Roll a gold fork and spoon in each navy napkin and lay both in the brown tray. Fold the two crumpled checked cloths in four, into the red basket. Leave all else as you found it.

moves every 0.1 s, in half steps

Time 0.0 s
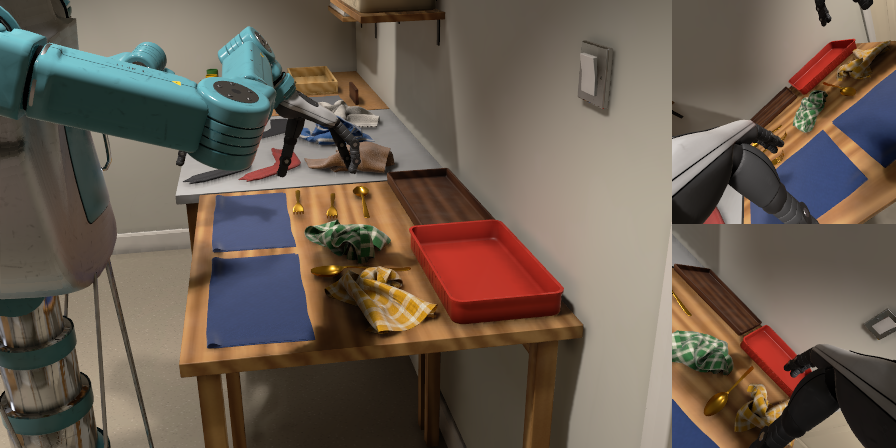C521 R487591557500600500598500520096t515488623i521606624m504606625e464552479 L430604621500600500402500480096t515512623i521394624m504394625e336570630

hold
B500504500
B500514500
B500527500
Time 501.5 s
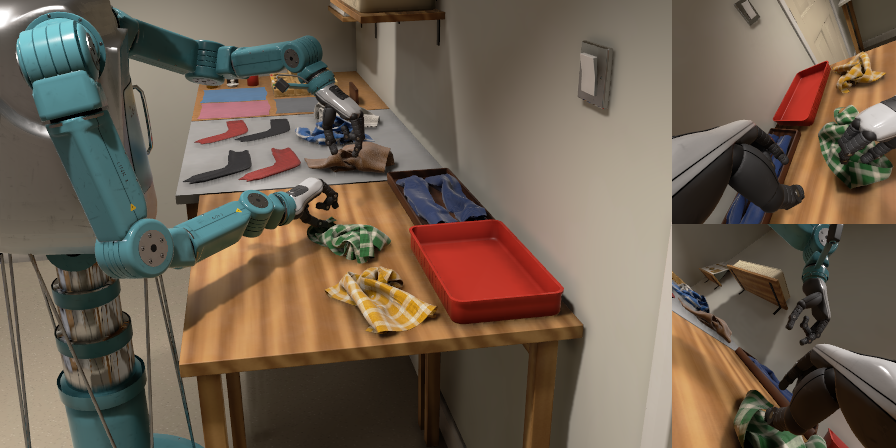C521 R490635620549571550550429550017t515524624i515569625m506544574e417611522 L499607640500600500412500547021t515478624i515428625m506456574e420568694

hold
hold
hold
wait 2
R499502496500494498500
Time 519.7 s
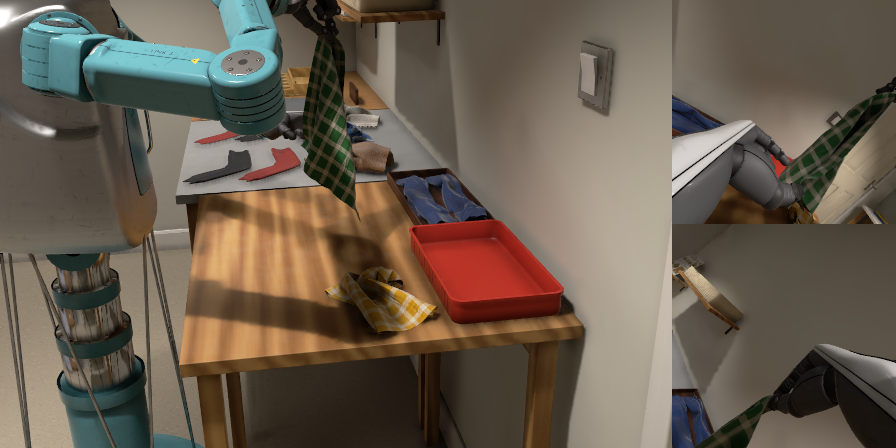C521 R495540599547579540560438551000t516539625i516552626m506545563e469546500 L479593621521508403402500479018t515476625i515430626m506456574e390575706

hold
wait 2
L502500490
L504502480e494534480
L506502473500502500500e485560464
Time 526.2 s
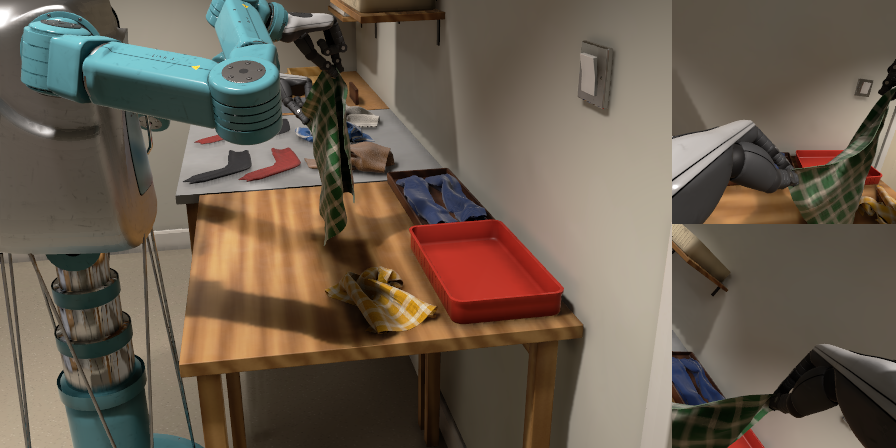C521 R497555588544587522579450536000t516539625i516552626m506545563e468549499 L481586631535564431407518469000t516460625i517448626m506455563e386592694

R499522494497508503500 L503482515520494500500
R499522494497508503500 L501482515520496500500
R499522494499508504500 L501482513521496498500
R499522496499508506500 L504482511521494498500
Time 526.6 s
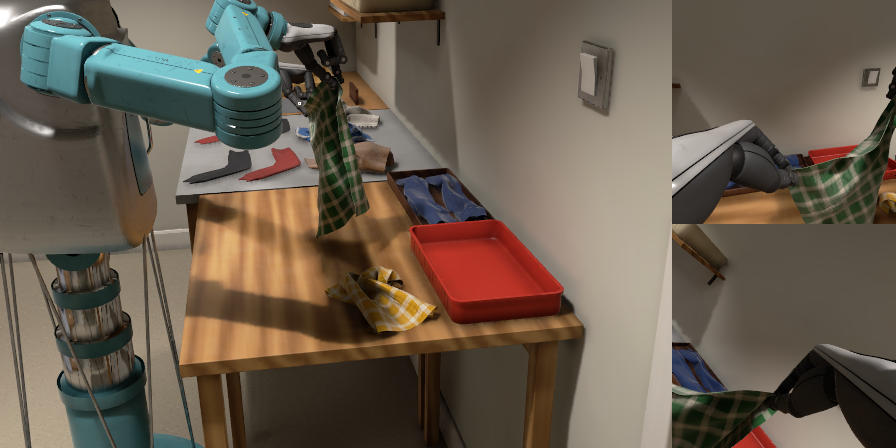C521 R496560586543588519582453532000t516539625i516552626m506545563e468551500 L481583635538573443408523468000t516460625i517448626m506455563e391589695

R498522498497506505500 L504482509520494500500
R498522500497506503500 L504482509520494500500
R498522500497508503500 L502484509520496500500
R498522498499508504500 L503484507520496500500
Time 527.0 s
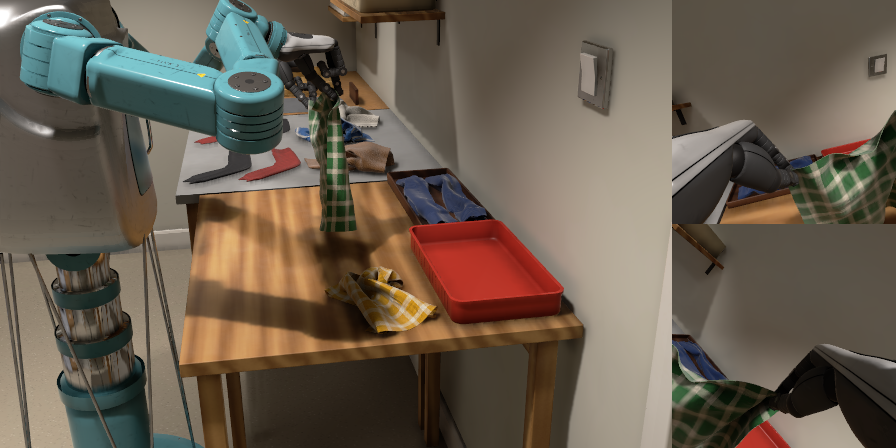C521 R496565586541590515585457529000t516539625i516552626m506545563e468554502 L482579637540581457409528468000t516460625i517449626m506455563e397587695

R500522500499508504500 L503484505520494500500
R500522502497508503500e505500513 L503484505520494500500
R498522502497510505500e505502515 L503486505522496501500e533482499
R498520502497510505500 L505488503522496501500e533480497
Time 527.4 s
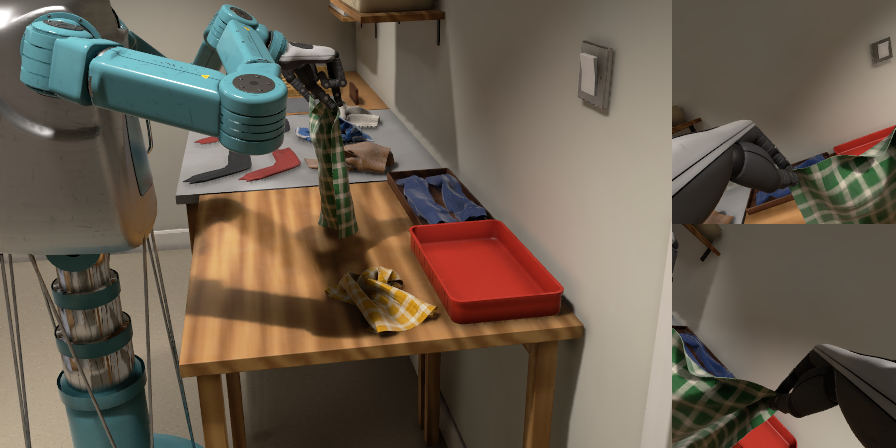C521 R496569586539591511588459524000t516539625i516552626m506545563e469555505 L483577639541586470410532469000t516460625i517449626m506455563e404583694

R497522503497508503500 L506486501520494500500
R497520503497508503500 L503488503518494500500
R500512502 L502492502t501486495
L500498500504500501500
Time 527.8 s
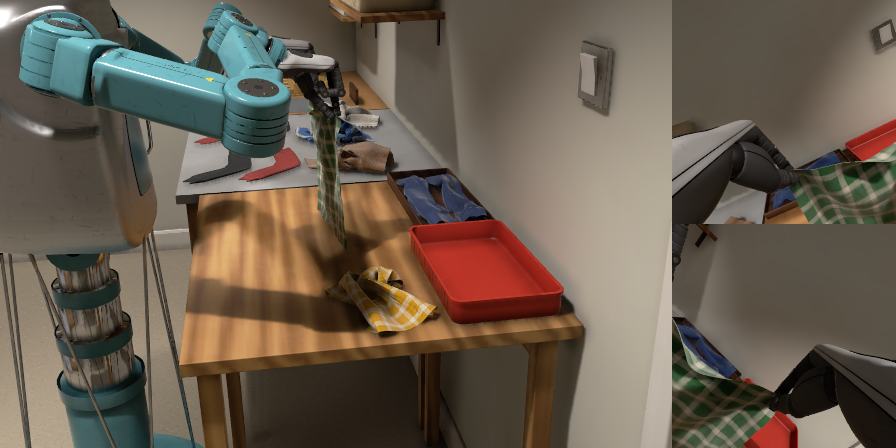C521 R495573586537593507591462519000t515539626i517551626m506545563e469557508 L484574640542589484412536471000t516460625i517449626m506455563e410581693

hold
hold
hold
hold
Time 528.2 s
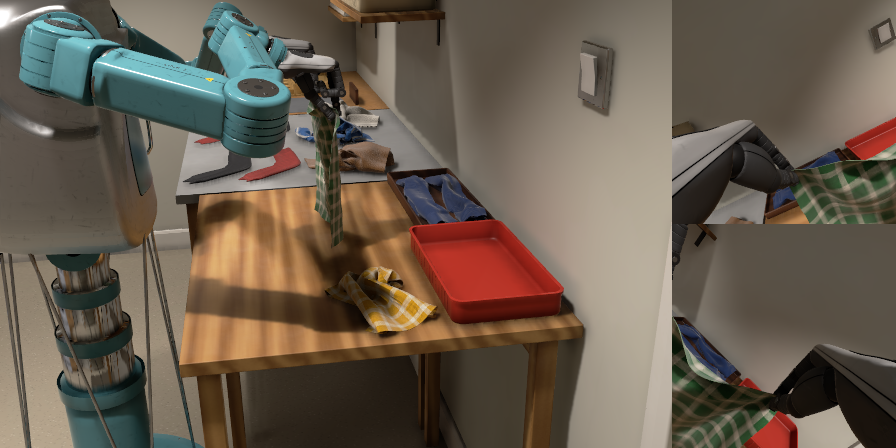C521 R495574586537593507591462519000t515539626i517551626m506545563e469557508 L484574640542590485411536471000t516460625i517449626m506455563e410581693

hold
hold
hold
hold
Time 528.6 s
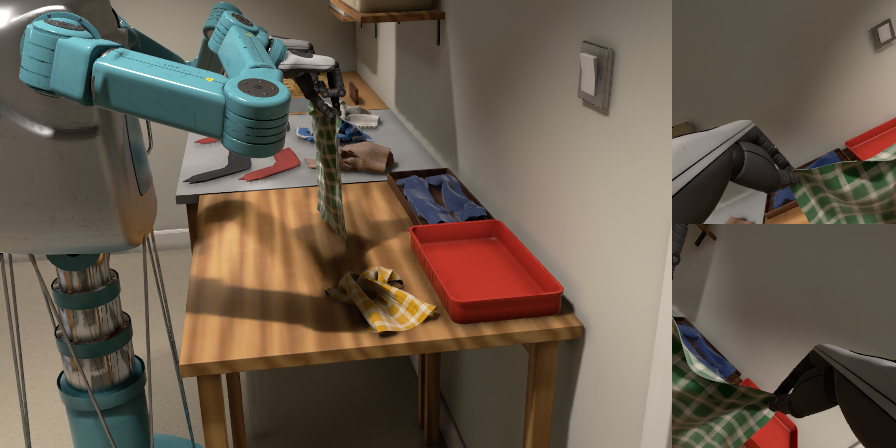C521 R495574586537593507591462519000t515539626i517551626m506545563e469557508 L484574640542590485411536471000t516460625i517449626m506455563e410581693

hold
hold
hold
hold
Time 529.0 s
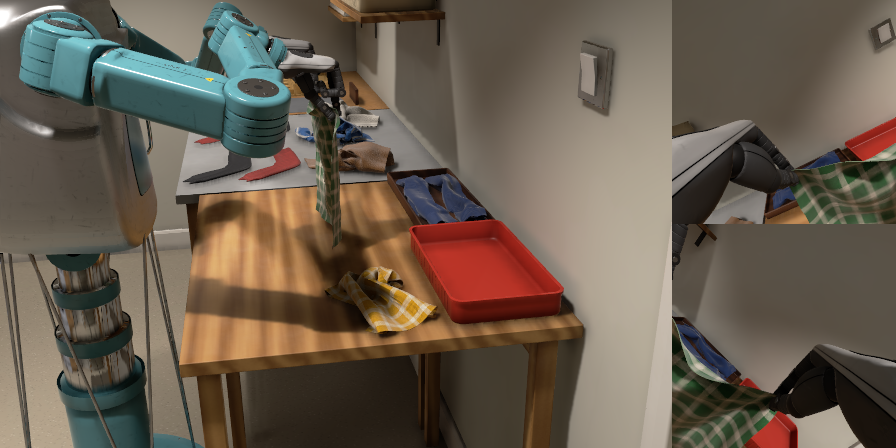C521 R495574586537593507591462519000t515539626i517551626m506545563e469557508 L484574640542590484411536471000t516460625i517449626m506455563e410581693

hold
hold
hold
hold
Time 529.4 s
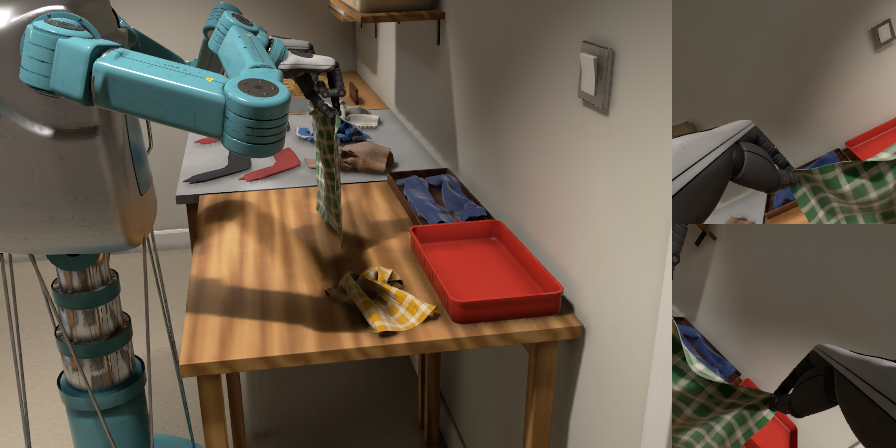C521 R495574586537593507591462519000t515539626i517551626m506545563e469557508 L484574640542590485411536471000t516460625i517449626m506455563e410581693

hold
hold
hold
hold
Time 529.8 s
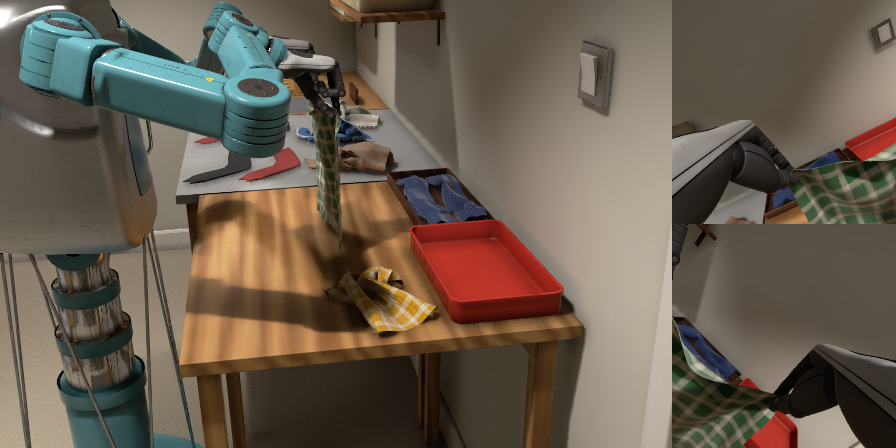C521 R495574586537593507591462519000t515539626i517551626m506545563e469557508 L484574640542590485411536471000t516460625i517449626m506455563e410581693

hold
hold
hold
hold
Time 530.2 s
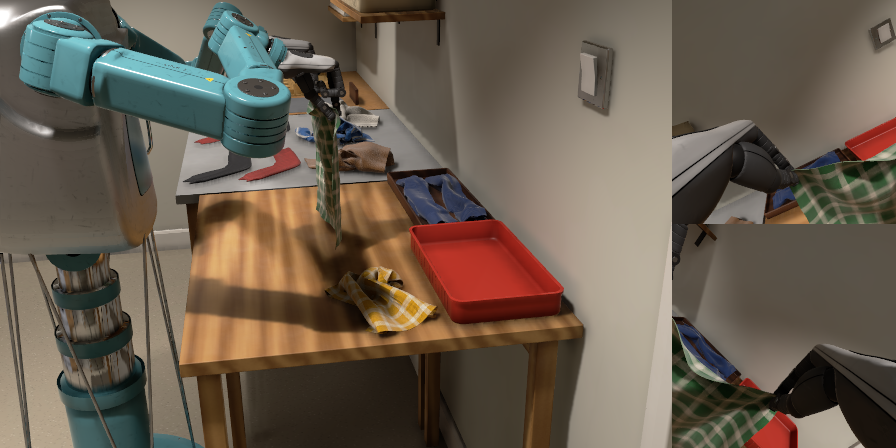C521 R495574586537593507591462519000t515539626i517551626m506545563e469557508 L484574640542590485411536471000t516460625i517449626m506455563e410581693

B494500500
B481500500
L496498499500500498500 B465500500
B454500500
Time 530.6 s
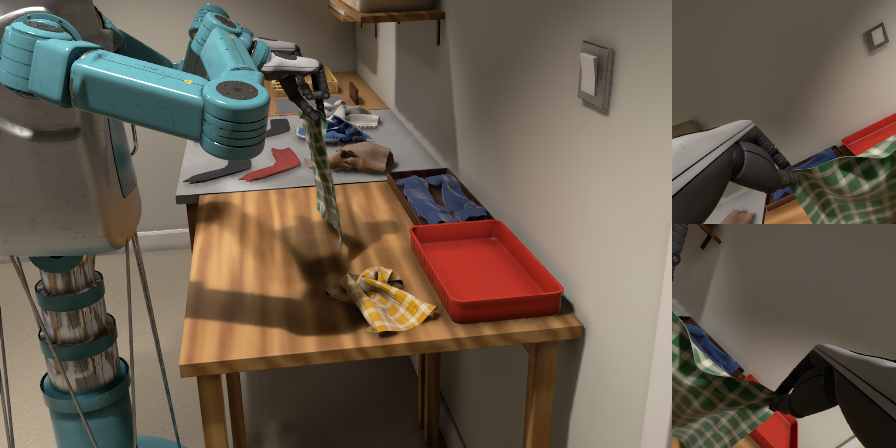C521 R485574584537593507591463519000t515539626i517551626m506545563e461557506 L474574638542590485411536471000t516460625i517449626m506455563e402581691

B451500500
B456500501
B468500501
B485500500
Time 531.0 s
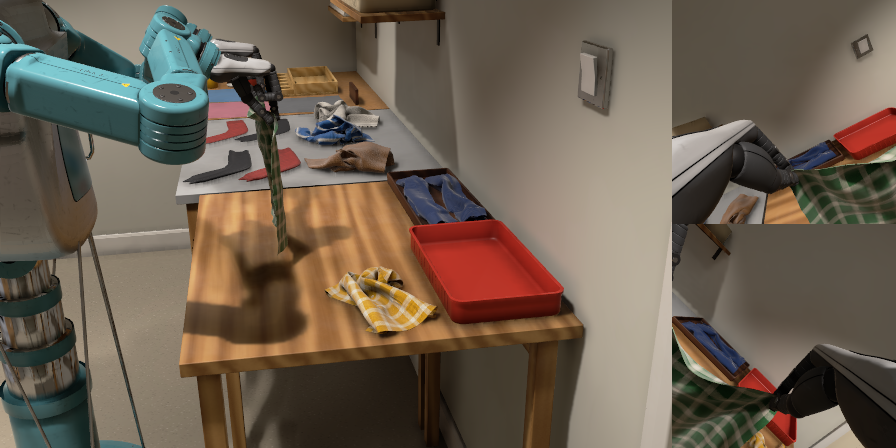C521 R467573580537593507590462519000t515539626i517551626m506545563e443557502 L455574634542589485412537471000t516460625i517449625m506455563e383581687

hold
hold
hold
hold
